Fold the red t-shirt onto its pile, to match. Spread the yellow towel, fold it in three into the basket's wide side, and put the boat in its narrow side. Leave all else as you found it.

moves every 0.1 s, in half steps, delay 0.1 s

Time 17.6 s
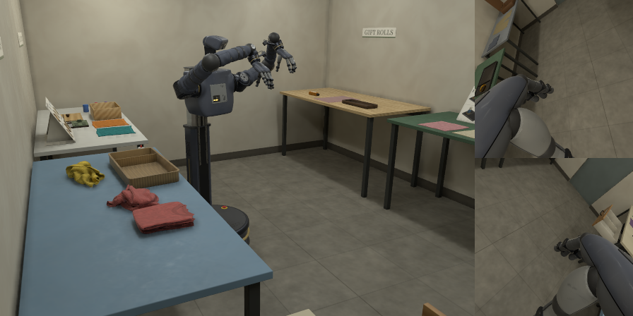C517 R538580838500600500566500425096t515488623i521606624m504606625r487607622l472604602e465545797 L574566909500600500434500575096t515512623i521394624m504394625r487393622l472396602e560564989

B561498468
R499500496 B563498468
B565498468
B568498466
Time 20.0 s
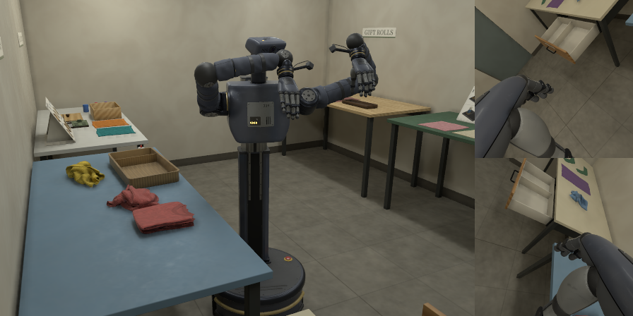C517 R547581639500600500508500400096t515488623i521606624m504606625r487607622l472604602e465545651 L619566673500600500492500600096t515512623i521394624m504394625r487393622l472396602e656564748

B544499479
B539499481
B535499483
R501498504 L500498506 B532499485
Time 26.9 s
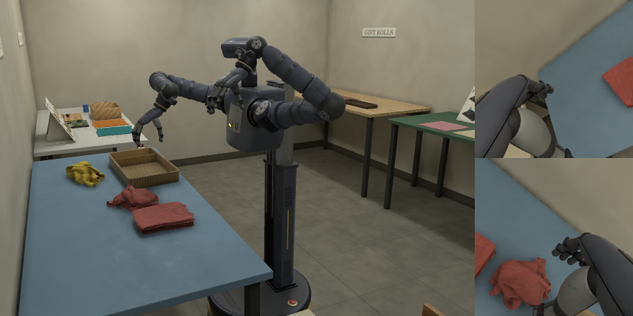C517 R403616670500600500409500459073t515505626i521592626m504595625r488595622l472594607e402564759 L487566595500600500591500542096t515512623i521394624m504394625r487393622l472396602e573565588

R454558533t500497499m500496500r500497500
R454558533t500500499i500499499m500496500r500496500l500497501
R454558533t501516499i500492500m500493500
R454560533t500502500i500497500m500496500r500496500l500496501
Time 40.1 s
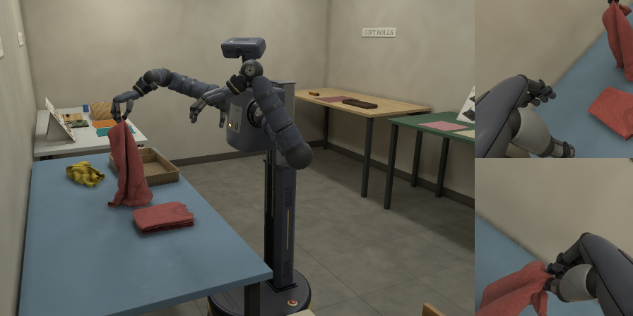C517 R375588673475596485416470454000t515538625i521552626m501552627r488547622l472549609e406558773 L471578596477597508597523499082t515501625i521405625m504404625r488403621l472402605e543606576

R493444493492496512500 L477518502501518510500t500482501i500510501m500507500
R493442493494496511500 L477518502501520510500t500496500i500503500m500501500r500503500l501504502
R493444493494496511500 L477518502501520510500t500491500i500505500m500503500
R495444491491496511500 L477518502499518511500t500506499i500498500m500501500r500503500l500501500
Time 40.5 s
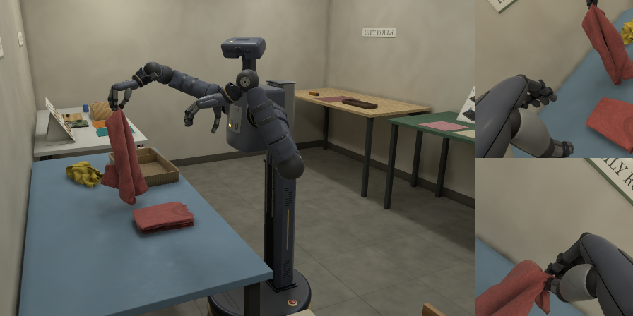C517 R373576671467592479420461453000t515538625i521552626m501552627r488547622l472549609e407555773 L466582597470595513594531485067t515492625i521411626m504408625r488406621l472405607e538615578

R493442493492496512500 L476518500499518511500i500498500m500501500l500501501
R493444493494496511500 L477518502501520510500t500504499i500499500m500502500r500503500l500501501
R493444493494496511500 L477518502502520511500
R493444493492498512500 L476518500502518511500t500498500i500503500m500503500r500503500l500503501
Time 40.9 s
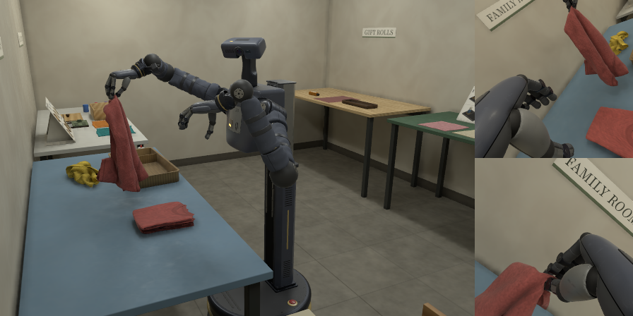C517 R371563669460588473426452453000t515538625i521552626m501552627r488547622l472549609e408552773 L460586597465592518588539472070t515495624i521410626m504410625r488409621l473408608e533622581

R493444493492498512500 L476518500501518510500t500493500
R493444493494496511500 L477518502501520510500t500497500i500502500m500503500r500503500l499501500
R493444493494496511500m504485492 L477518502499520511500t500493500i500502500
R493444493494496511500 L476518500499518511500t500487500i500507500m500505500r500504500l500501499
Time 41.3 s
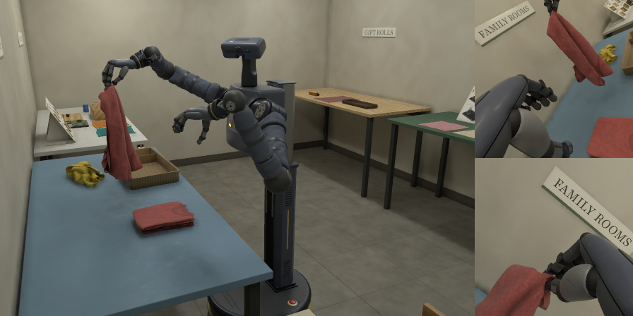C517 R369551667453582468431443454000t515538625i521552626m501552627r488547622l472549609e409549772 L455590597461589525579546460063t515491624i521413626m504413625r488412621l473413610e528628583

R493444493492496512500 L477518499501518510500t500498500i500501500m500501500
R493448493494496511500 L479516500501518510500t500504500i500501500m500501500
R496468496495498507500 L487510501501512507500
hold
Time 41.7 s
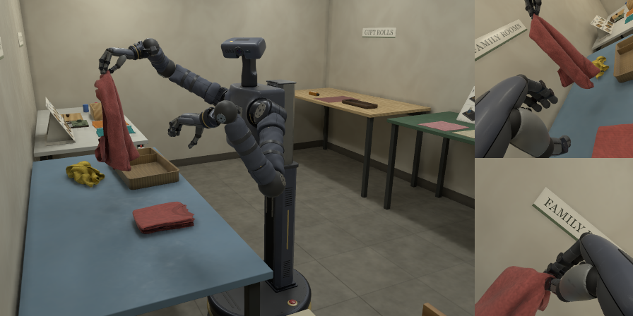C517 R368539665448577463437436455000t516538625i522552626m505553627r488547622l472549609e410547770 L450594598458585531569552450058t515488624i521416626m504415625r488415621l474417611e524631586

R501500501
R501500501
hold
hold
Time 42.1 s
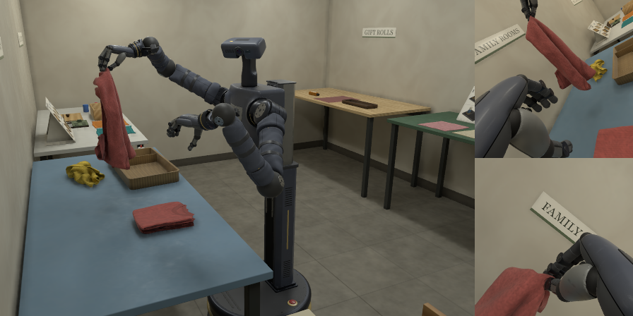C517 R368539665447576463438436456000t516538625i522552626m505553627r488547622l472549609e410547770 L450594598457585531569553450060t515491624i521416626m504415625r488415621l474417611e524631586

hold
hold
hold
hold
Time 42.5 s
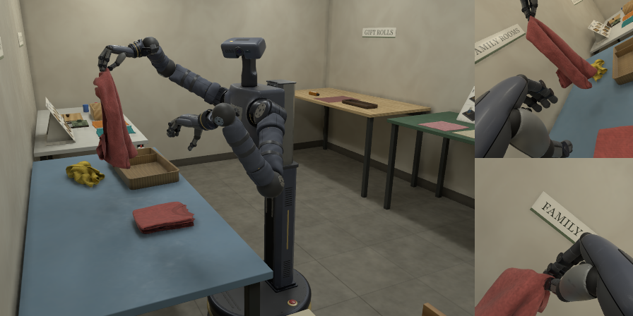C517 R368539665447576463438436456000t516538625i522552626m505553627r488547622l472549609e410547770 L450594598458585531569553450060t515491624i521416626m504415625r488415621l474417611e524631586

hold
hold
hold
hold
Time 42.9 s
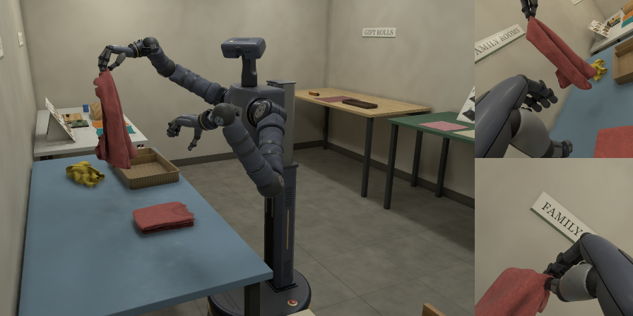C517 R368539665447577463438436455000t516538625i522552626m505553627r488547622l472549609e410547770 L450594598458585531569553450060t515491624i521416626m504415625r488415621l474417611e524631586

hold
hold
hold
hold
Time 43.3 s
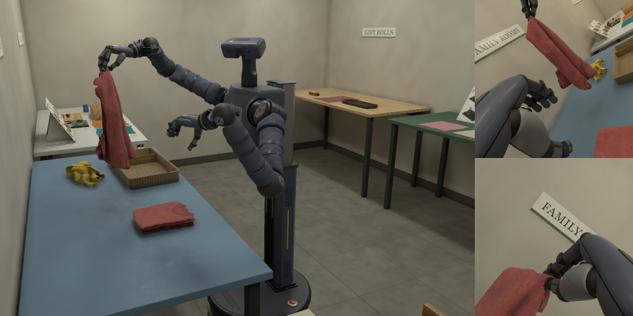C517 R368539665447577463438436455000t516538625i522552626m505553627r488547622l472549609e410547770 L450594598458585531569553450060t515491624i521416626m504415625r488415621l474417611e524631586

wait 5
B500500504
B500500512
L500500500 B500500520
R503498497 L501500499 B500500528
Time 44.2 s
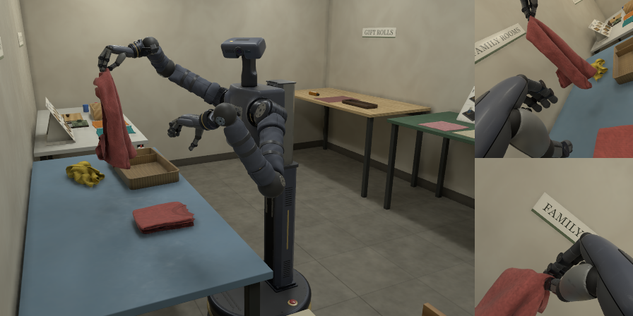C517 R368539662448576462439436454000t516538625i522552626m505553627r488547622l472549609e408547767 L452594596457585530570552451060t515491624i521416626m504415625r488415621l474417611e528631586

B500500535
R503500497 B500500541
Re504494502 L503500500 B500500547
R501500499 L503500500 B500500554
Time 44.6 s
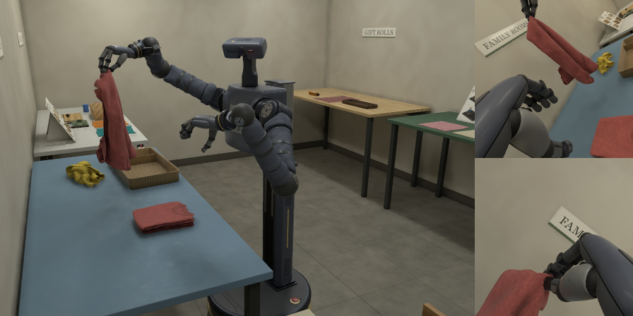C517 R375539645453577456444436448000t516538625i522552626m505553627r488547622l472549609e403547753 L466594589454585525575553459060t515491624i521416626m504415625r488415621l474417611e543631588

B500500560
B500500564
L501500499 B500500569
R501498499 L501500499500498500500 B500500573
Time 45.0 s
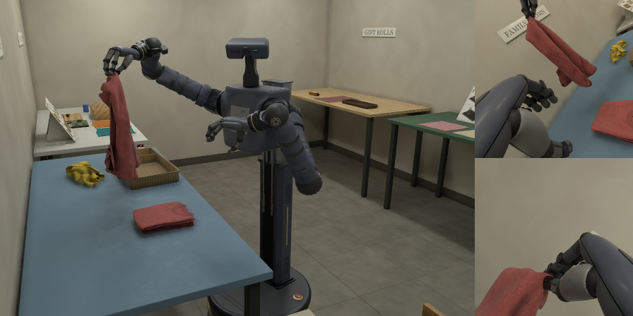C517 R391539619462577448455436438000t516538625i522552626m505553627r488547622l472549609e397546729 L490594581450585516581553474060t515491624i521416626m504415625r488415621l474417611e568631594

B500500576
B500500579
B500500581
B500500582
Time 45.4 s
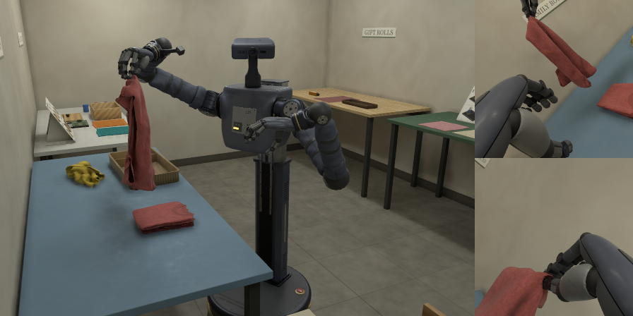C517 R417539590475577441471436429000t516538625i522552626m505552627r488547622l472549609e397546699 L522594577448585503585553495060t515491624i521416626m504415625r488415621l474417611e595631609

B500500582
B500500583
B500500582
B500500580
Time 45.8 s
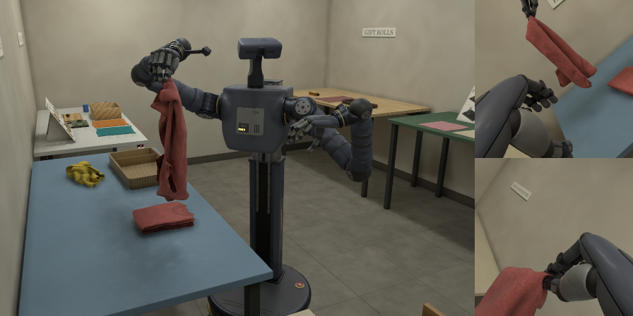C517 R451539568491577436489436424000t516538625i522552626m505552627r488547622l472549609e405546668 L556594582448585490584553516060t515491624i521416626m504415625r488415621l474417611e618631631

B500500577
L500498503 B500500574
B500500571
B500500566
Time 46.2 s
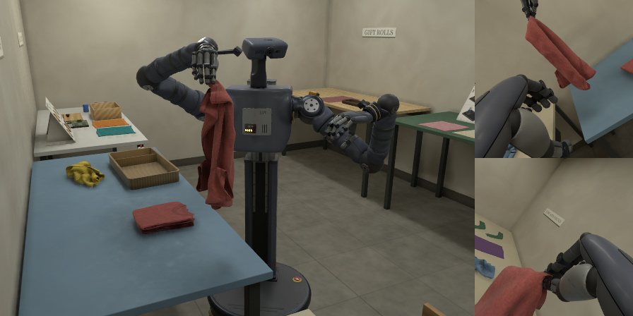C517 R486539556506577436507436424000t516538625i522552626m505552627r488547622l472549609e418546643 L586594593452585478578553535060t515491624i521416626m504415625r488415621l474417611e635631655

B500500561
L497500500 B500500555
R497500503 B500500550
B500500543
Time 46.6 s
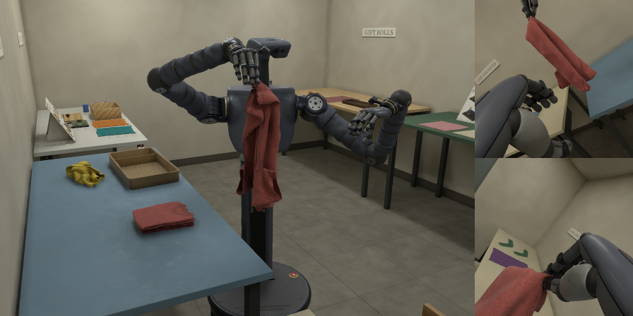C517 R516539552517577438521436426000t516538625i522552626m505552627r488547622l472549609e432546626 L606594607457585470570553548060t515491624i521416626m504415625r488415621l474417611e643631676

B500500537
R497498500 B500500529
L499500499 B500500522
B500500514
